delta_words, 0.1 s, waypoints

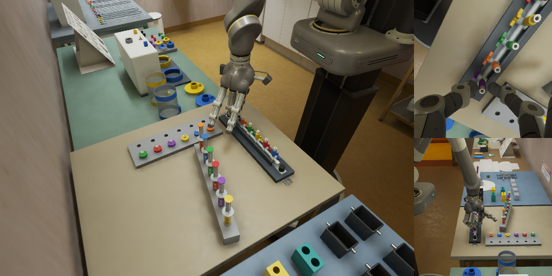R 85 516 662, 0 100 0, -51 -1 -86, 15, tips 0 -21 176, 30 118 163, 0 18 178, -30 125 157. Base. Camera 599, -3 70 71, 100 4 0

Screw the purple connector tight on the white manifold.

R right 1 tipaway 0 close 1t500500500i500507494m500500500r500500500 B500500500
